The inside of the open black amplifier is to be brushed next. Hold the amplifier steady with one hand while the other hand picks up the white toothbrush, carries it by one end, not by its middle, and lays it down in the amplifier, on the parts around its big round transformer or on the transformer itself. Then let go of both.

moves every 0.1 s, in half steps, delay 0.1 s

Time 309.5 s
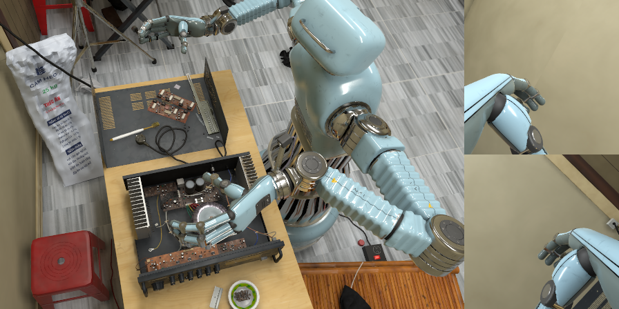C561 R475742476479503402403486520108t516523626i525655627m507655627r489656622l472656603e587738544 L504692326412532536543517589108t516477626i525345627m507345627r489344622l472344603e625686307

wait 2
Rr500488503l500497502
Rr499453501l502470515
Ri501500500r500421478l507429508
Rr501424450l509413473
Rr501456452l505439449
Rr502486472l502476457
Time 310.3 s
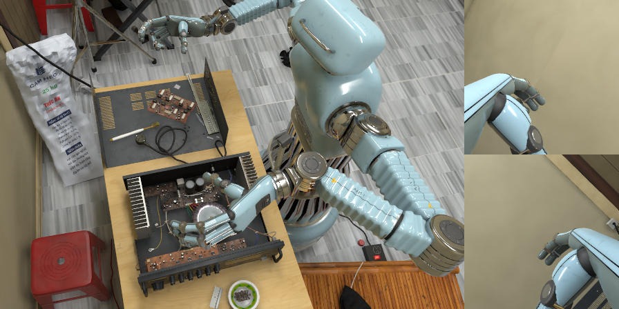C561 R475742476479503402403486520108t516523626i526655627m507655627r489577602l478585611e587738544 L504692326412532536543517589108t516477626i525345627m507345627r489344622l472344603e624686307

R500500500r501498495l501496481
Rt500499500r501499497l502500496
Rt500501500i500499500m500499500l501500494 Lt500499500i500501500m500501500r500501500l500501501
R496500496504496504500t500508501i500488500m500488500r500500497 L500504500494504499500t500492502i500512500m500512500r500512500l500508503
R489504491511490511500t500519500 L500510498486512499500t500490502l500509503
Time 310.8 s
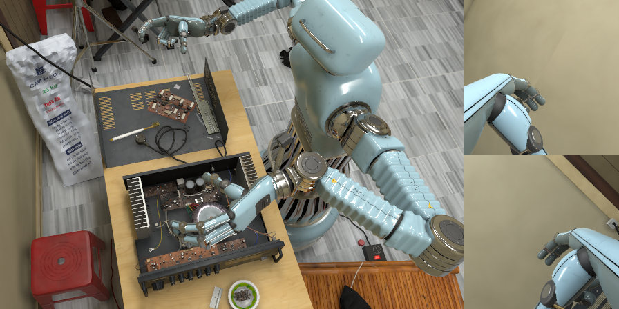C561 R475742476479503402403487520108t516524627i526655627m507655627r490563573l479561567e587738544 L504692326412532536543517589108t516477626i525345627m507345627r489344622l472344603e624686307

R483508486516484519500t500510500i500488500m500488500 L501516494478520498500t500489500i500512500m500512500r500512500l500512501e536526502
R480510482522480524500t500510500i500488500m500488500 L505520493472524497500t500489500i500512500m500512500r500512500l500511499e544540502
R478512480525478526500t500505500i500488500m500488500 L510522495468528497500t500489499i500505500m500505500r500505500l500504499e545538508
R476512478525476526500i500488500m500488500 L510526497465528495500i500505500m500505500r500505500l500504500e541536508
R476510478527476526500t500506499i500488500m500488500 L514526497467528495500t500493499i500503500m500503500r500503500l500502500e539538508
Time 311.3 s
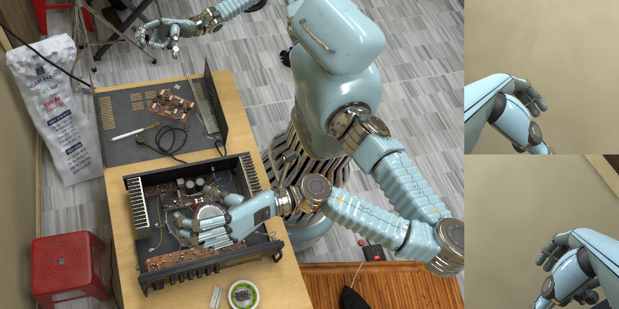C561 R471746471495519402407464498077t516540628i526633627m506633627r490563572l479561563e566725547 L506698325423545544561537570081t516461628i525364627m506363627r489363622l472361606e636695308

R476510478527478526500t500506500i500488500m500488500 L516524496468528497500t500503500i500505500m500504500e535532509
R476510478525478526500t500511500i500488500m500488500 L518524498466528497500t500497501i500507501m500505500
R476512478527478526500t500511500i500489500m500489500 L518524500465528495500t500496500i500501500m500501500
R476512476527478526500t500511499i500495500m500495500 L520524502467528495500t500490500i500502500m500501500
R478510476525478526500t500511499i500497500m500496500 L522524502468528497500t500500499i500497499m500498500
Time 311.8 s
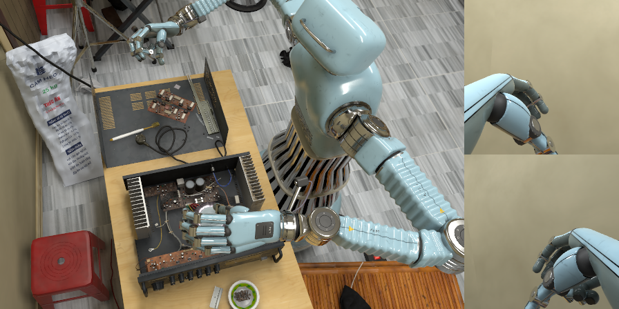C561 R465750465509543410423446467046t516553628i526615627m506615627r490563572l479561563e549724542 L511706325438564545578551536069t516455628i525369628m506368627r489366622l473363606e643697311

R478510476525478526500t500511499i500499500 L522526502467528495500
R478512476527478526500t500503500i499496499m500496499r500500498l501500498 L524526504467528495500t500504500
R480512476527478526500t500504500i500499500m501500500r500500499l501500500 L525524506468528497500i500499500e504504502
R480510476527478526500t500505500i500497500m500497500r500500499l501500499 L527524505467528495500e500518498
R478510476527478526500t500511499i500495500m500495499r500500496l501500496 L529524505467528495500e500518498
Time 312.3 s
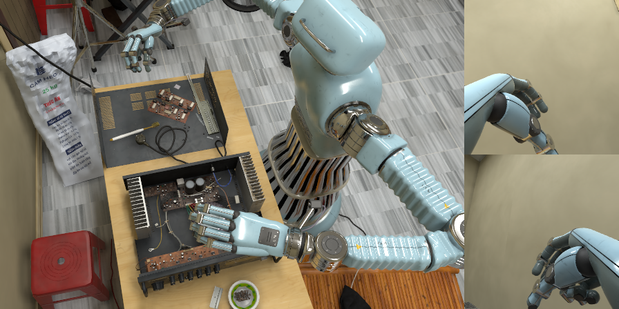C561 R459755458513566426448441438032t516563627i525612627m507612627r491563571l479561562e534726535 L518714326452579537584553496072t516455628i525367627m506367627r489366622l473363606e645697312

R480510476525478526500t500500499i500499500m500499500r500500501l501500500 L529524505467528495500e498520496
R482510476525478528500i500503500m500503500 L529526505467528495500e495522494
R482512476527478528500t500495500 L531526507467528495500e498514496
R480512476527478526500t500499500 L531526507467528495500
R479512474525476526500 L529526507467528495500
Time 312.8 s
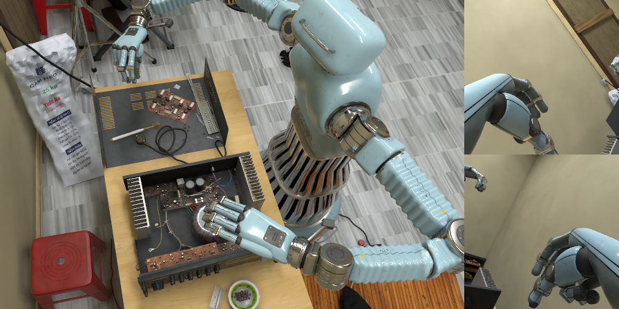C561 R453759452508585447480450416030t516566627i526612627m507612627r491563571l479561563e521726525 L527722327464591521580542457072t516455628i525367627m506367627r489366622l473363606e644701311

R481512474525476526500 L529524509466530497500
R484512475527478528500 L531524509466530497500
R484512475527478528500 L531526509467528495500e494502497
R483512473525478526500 L531528509467528495500
R481514474525478526500 L531528507467528495500
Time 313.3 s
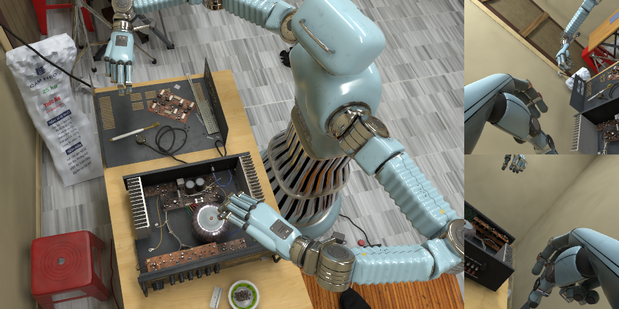C561 R447764446494595470511470405030t516566626i526613627m507613627r491563571l479561563e511723514 L536730328470596499565519426072t516455628i525367627m506367627r489366622l473363606e643701310

R482514476525476528500 L531526507467528495500
R484514475525476528500 L529526507467528495500
R484514475527478526500 L529528507467528495500e496504496
R486512479522480524500 L525526508469526495500e493510495
R488510483518484520500 L521520506476520496500
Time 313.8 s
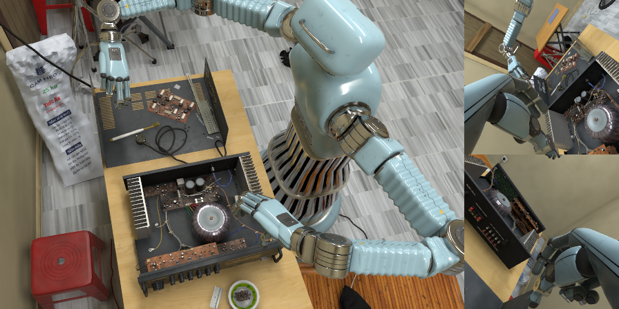C561 R441768440474596489537499407030t516566626i526613627m507613627r491563571l479561563e503719503 L544738329471593476542490410072t516455628i525367627m506367627r489366622l473363606e642702310

R493508489511490513500 L513512505486512497500
hold
hold
L500500500500500500500
hold
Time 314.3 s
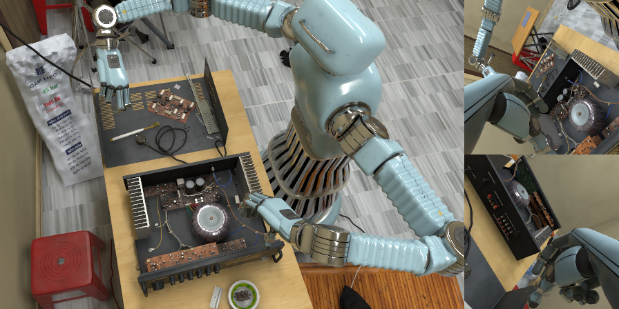C561 R440769438467594494542509410030t516566626i526613627m507613627r491563571l479561563e502718501 L546740330470591470535481408072t516455628i525367627m506367627r489366622l473363606e641701309

R500504500 L500504500e496510498
R500518500e496516502 L500514502e496530496
R500532500502500498500e495530507 L500528500e492550497
R500542500e493544511 L498540500500500498500e490566497
R500550500e493550513 L498550500e490572497
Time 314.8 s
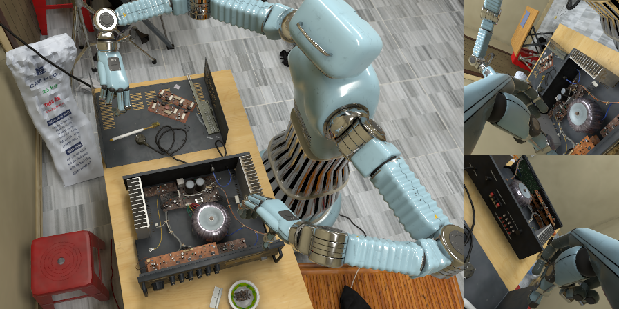C561 R440775438468594494542509410030t516566626i526613627m507613627r491563571l479561563e501724503 L546745330471591470535481408072t516455628i525367627m506367627r489366622l473363606e640712309

R500554500e495550511 L500552500e494568501
R500544500e495542511 L500544500e496558500
R500538500e493538511 L500538500502500500500e494552501
R500534500e493538513 L500534500e494550501
R500536500e493540513 L500534500e494552503
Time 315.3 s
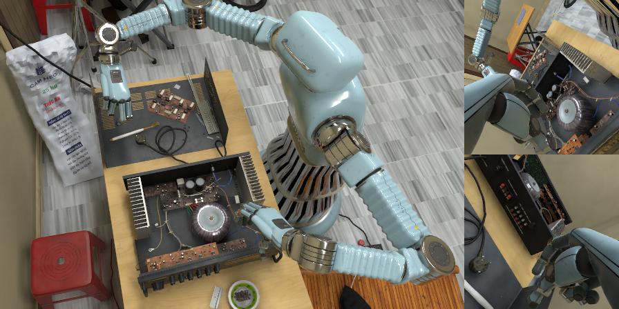C561 R440787438468594494542509410030t516566627i526613627m507613627r491563571l479561563e500734505 L546757329471591470535481408072t516455628i525367627m506367627r489366622l473363606e639725309

R500540502e493542513 L502540500e494558503
R502540500e493542513 L502540500e494556503
R500538500e493542513 L500540502e494554503
R500538500e493544513 L500540502e494556503
R502540502e495544513 L502542500e494560505
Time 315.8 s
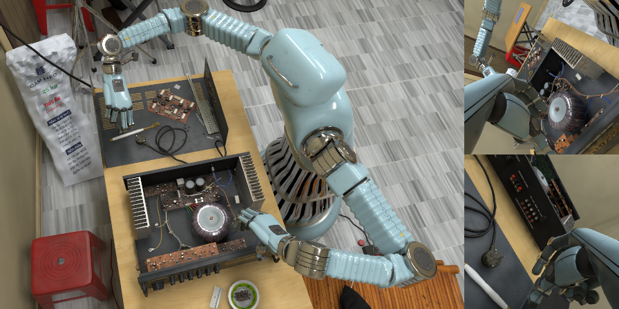C561 R440799438467594494542509410030t516566626i526613627m507613627r491563571l479561563e498748510 L546769330471591470535481408072t516455628i525367627m506367627r489366622l473363606e637744310

R502534500e495540513 L502536500e494556505
R500522500e495534513 L502526500500500502500e492550503
R500510500498500500500e497524510 L502514500e494536503
R500498500498500502500e501508506 L502502502
Re502500500 L502498502
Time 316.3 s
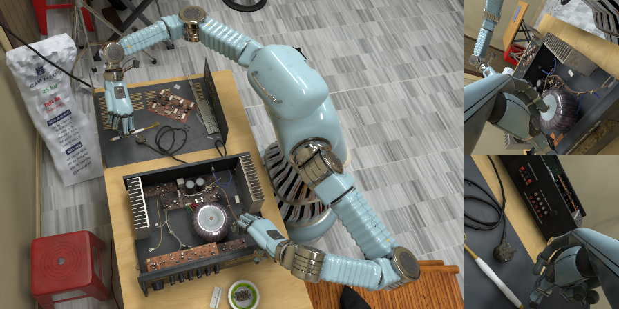C561 R440806438467594494542509410030t516566627i526613627m507613627r491563571l479561563e497756513 L546776330470591470535481408072t516455628i525367627m506367627r489366622l473363606e636756311

hold
hold
hold
R500506500501500494500 L500526498498500500500t500496500i500505500m500505500r500505500l500505500
R498512500503500488500 L502554498
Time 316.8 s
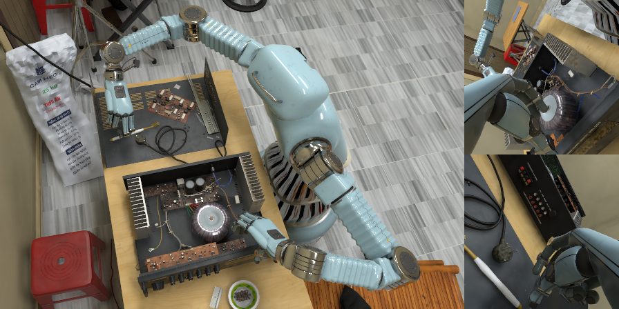C561 R440806438467594494542509410030t516566626i526613627m507613627r491563571l479561563e497756512 L546777330470591470535481408072t516455628i525367627m506367627r489366622l473364606e637755311

R494520497504500483500 L502574496t500496500i500505500m500505500r500505500l500505500
R492522497504500482500 L502578498t500495500i500505500m500505500r500505500l500505500
R492524497504500480500 L502566500500502500500t500495500i500505500m500505500r500505500l500505500
R494526499506500479500 L502548500t500495500i500505500m500505500r500505500l500505500
R494528499506500483500 L500532500t500495500i500505500m500505500r500505500l500505500
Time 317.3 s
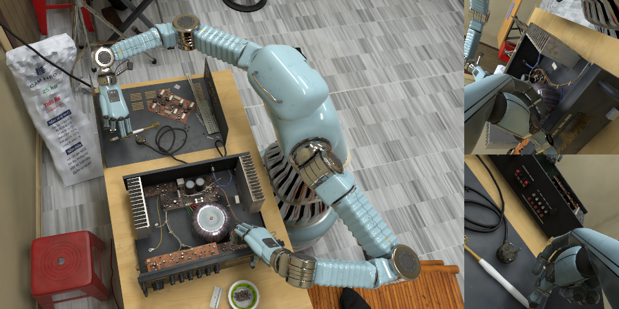C561 R439811438482598497543505410030t516566626i526613627m507613627r491563571l479561563e492759504 L546794329470591470535481408058t516449628i525375627m506375627r489374622l473372606e640761315

R494526497505502485500 L500520500t500496500i500505500m500505500r500505500l500505500
R496524498503502488500 L502510500t500496499i500505500m500505500r500505500l500505500
R498520500501500494500 Lt500496499i500505500m500505500r500505500l500505500
R498516500502500498500 L500500502t500496499i500505500m500505500r500505500l500505500
R498512500502500498500 Lt500495499i500500501m500499500r500505500l500505500
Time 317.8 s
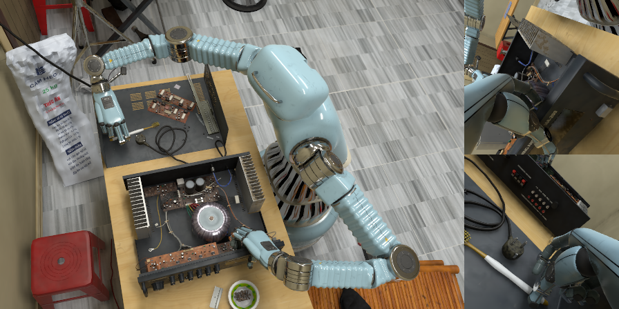C561 R438818438495600500543502410030t516566626i526613627m507613627r491563571l479561563e487763493 L546800329470591470534481408042t516441627i525382627m506382627r489382622l473381606e640762315

R500510500 Lt500495499i500499500m500499500r500505500l500505500
R500508500 Lt500499500i500502500m500501500r499500500l500503500
R500506500 Lt500498500i500506499m500503500r500501500
R500506500 Lt500495500i499508499m500504499r500502500
R500506500 Lt500493499
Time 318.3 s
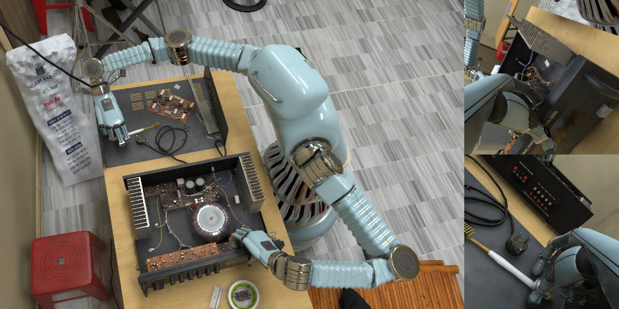C561 R438821438496600501543502410030t516566626i526613627m507613627r491563571l479561563e487764492 L546800329470591470534481408037t516437627i525384627m506383627r489384622l473386606e640762315

R500506500500500498500 Lt500493499i499507499m500504499l500501500
R502506500
R502508500 Lm500504500
R500508502 Ll500501500
R500510502i500502501
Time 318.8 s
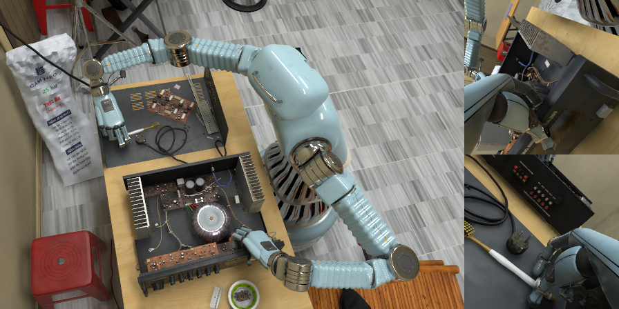C561 R438822437497600500543501410030t516566626i525612626m507613627r491563571l479561563e487765491 L546800329470591471534481408035t516435627i525384627m506384627r489385623l473387606e640762315

Ri500502502
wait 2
Rt500504502i500496501m500495500
R500510502502500502500t500505500
Rt500504501i500496501
Rt500505499i500496501m500495501
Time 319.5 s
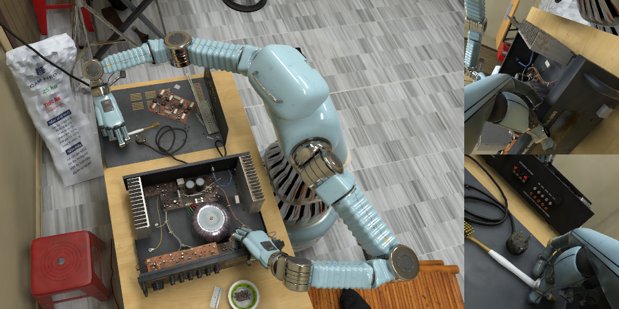C561 R438822437497600500543501410023t516569628i525610627m507609627r491563571l479561563e487765491 L546800329470591471534481408035t516435627i525384627m506384627r489385623l473387606e640762315

Rt500504499i500495501
Rm500495500
Ri500495501m500495500
Ri500495501m500495500
R499510506t500498501m500495500 L502500500498498498500
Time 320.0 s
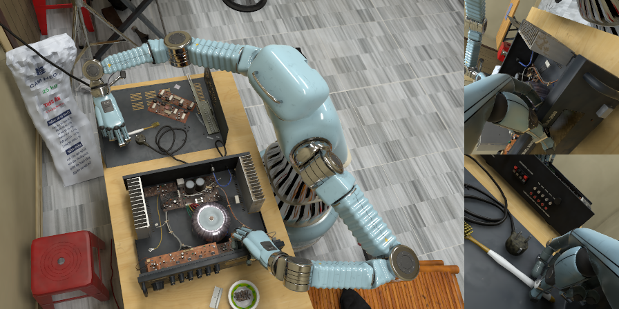C561 R438822437497600500543501410012t516575627i526606627m507602627r491563571l479561563e487765491 L546800329470591471534481408035t516435627i525384627m506384627r489385623l473387606e640762315

R500510504t500495502i500495501m500500499
Ri500495501
Ri500495500m500501500
Rt500502499i500499499 L500498500
Rt500508498i499499499m500498500r500500499
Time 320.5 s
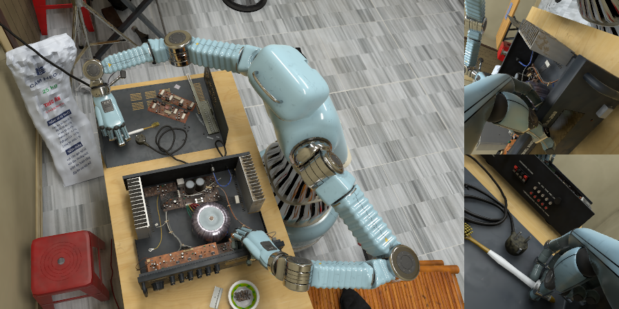C561 R438821437497600501543502410009t516574628i526599628m507601627r491563571l479561563e487764491 L546800329470591471534481408035t516435627i525384627m506384627r489385623l473387606e640762315

Rt500510497i499498499m500497499r500500496l501500497
Rt500510497i499496499m500496499l501500496
Rr499500496
Rr499500496l501500496
R500510502r499500496
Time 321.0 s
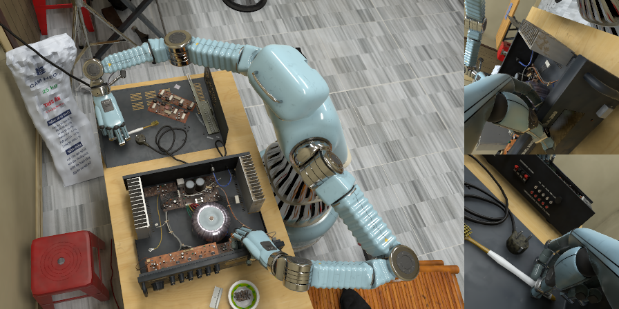C561 R438822437497600501543502410006t516578627i526600627m507601627r491563567l480561559e487764492 L546800329470591471534481408035t516435627i525384627m506384627r489385623l473387606e640762315

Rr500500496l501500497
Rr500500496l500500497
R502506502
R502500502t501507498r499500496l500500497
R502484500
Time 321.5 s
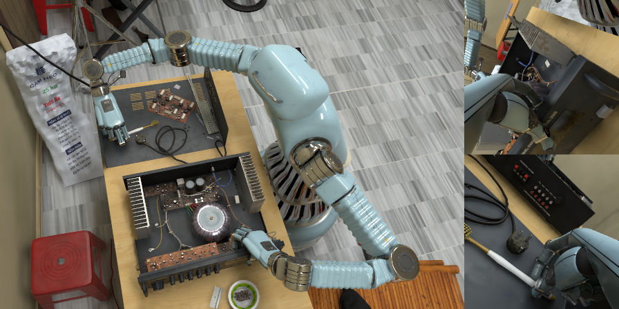C561 R438822437497600501543502410006t516578627i526600627m507601627r491562562l479561554e487764492 L546800329470591471534481408035t516435627i525384627m506384627r489385623l473387606e640762315

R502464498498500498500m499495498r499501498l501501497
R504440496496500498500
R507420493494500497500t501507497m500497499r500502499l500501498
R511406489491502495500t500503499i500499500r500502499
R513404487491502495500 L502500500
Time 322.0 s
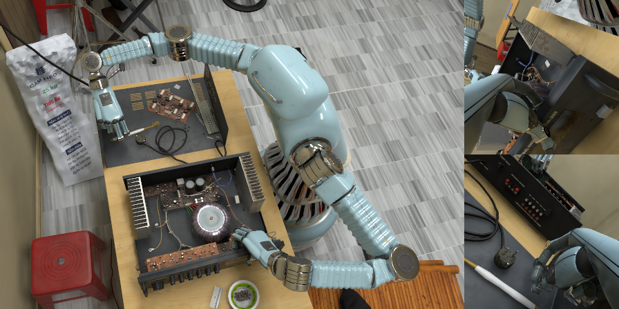C561 R439809436498600498543499410000t517584625i525597626m506596626r490563559l478562551e487759494 L546800329470591471534481408035t516435627i525384627m506384627r489385623l473387606e640762315

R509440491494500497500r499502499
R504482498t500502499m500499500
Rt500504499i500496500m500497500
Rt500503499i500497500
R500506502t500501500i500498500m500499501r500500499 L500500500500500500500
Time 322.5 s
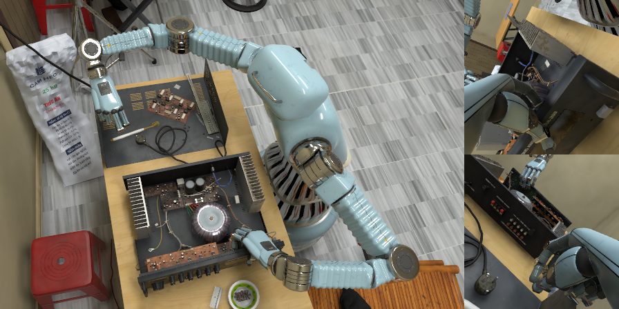C561 R440796434501600494543494410000t517586624i525596627m507596626r490565557l478562551e487755497 L546800329470591471534481408035t516435627i525384627m506384627r489385623l473387606e640762315

R498526504502498502500t500495502i500505501m500505501r501500502l500500502
R497548508506498503500t500485503i502513501m500513501r501498509l501499507
R495566511506498503500t500484502i500514500m500517500r501496511l502497509
R497572512506498503500i500513500r501499511l501499509
R497562510506498503500
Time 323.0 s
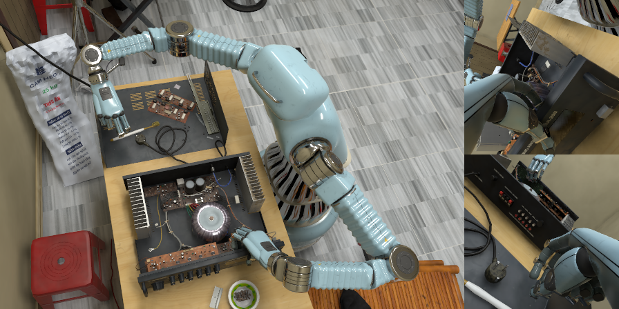C561 R440806436499600497544498410015t517574627i527606628m507607627r491562565l479561557e487758495 L546800329470591471534482408035t516435627i525384627m506384627r489385623l473387606e640762315

R499548506504498504500t500496501r500502504
R498534504t500496501r499501502l501500501
R498524502t499494500r499500501l501500501
R500518500t500502498
R502514500t500501498
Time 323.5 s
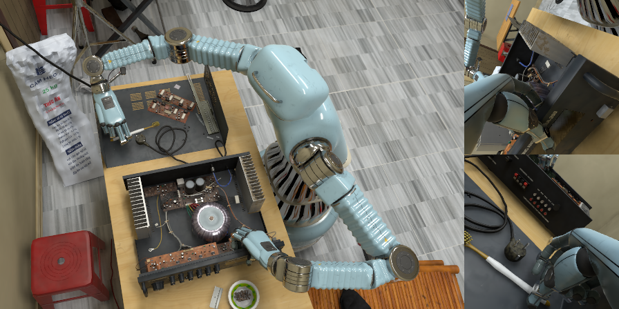C561 R439819438497600500545501411033t516563628i526613628m507613627r491563572l479561563e487764493 L546800329470591471534482408035t516435627i525385627m506384627r489385623l473387606e640762315

R500510502l501500500
R500508502
R500508500
R500508500
R500508500
